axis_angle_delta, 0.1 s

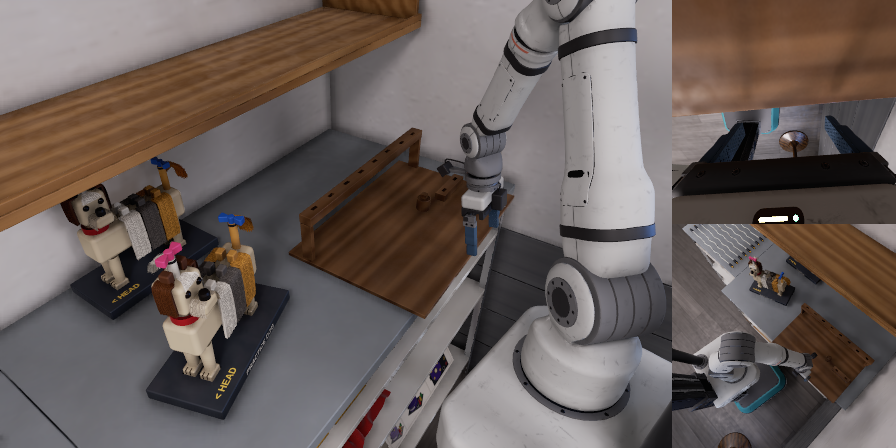R 346 -231 51, -17 -2 -98, 16 -99 -1, 110. Base. Camera -21 564 699, 58 -56 -60, -71 -71 -2

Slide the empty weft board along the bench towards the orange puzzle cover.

position: -0.1 -0.5 -0.3; rotation: -0.69 -0.29 0.66 0.9
